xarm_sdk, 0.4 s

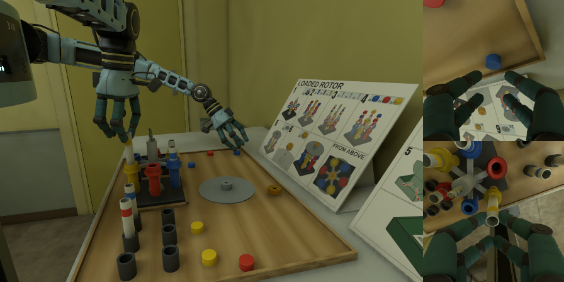R 353 -108 178, -13 6 -99, -37 -93 -1, 11, tips 19 -15 130, 19 13 131, -19 6 128, -19 -6 128. L 706 136 54, 51 -38 -77, 60 80 0, 29, tips 19 22 131, 19 -23 131, -19 -22 131, -19 22 131. Base. Camera 449 -638 301, 19 94 -28, 98 -21 -3
right.set_servo_cartesian([353.0, -107.9, 178.0, -179.4, 8.0, -21.8])
right.set_gripper_position(86)
right.move_thumb(18.6, -14.8, 130.2)
right.move_index(18.6, 12.7, 130.5)
right.move_middle(-18.6, 5.7, 128.0)
right.move_ring(-18.6, -6.1, 127.9)
left.set_servo_cartesian([705.8, 135.9, 54.4, 179.8, 39.9, 143.0])
left.set_gripper_position(221)
left.move_thumb(18.7, 22.3, 131.1)
left.move_index(18.6, -22.9, 131.3)
left.move_middle(-18.6, -22.1, 130.9)
left.move_ring(-18.6, 21.9, 131.0)
base.move(0.0, 0.0, 0.0)

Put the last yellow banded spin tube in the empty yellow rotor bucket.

right.set_servo_cartesian([352.8, -107.7, 138.4, -179.3, 7.9, -21.8])
right.set_gripper_position(0)
right.move_thumb(18.6, -5.8, 127.0)
right.move_index(18.6, -1.9, 124.2)
right.move_middle(-18.6, -1.4, 124.7)
right.move_ring(-18.6, 1.7, 124.4)
left.set_gripper_position(220)
left.move_thumb(18.6, 22.3, 131.1)
left.move_index(18.6, -22.7, 131.6)
left.move_middle(-18.6, -22.0, 130.5)
left.move_ring(-18.6, 21.8, 130.8)
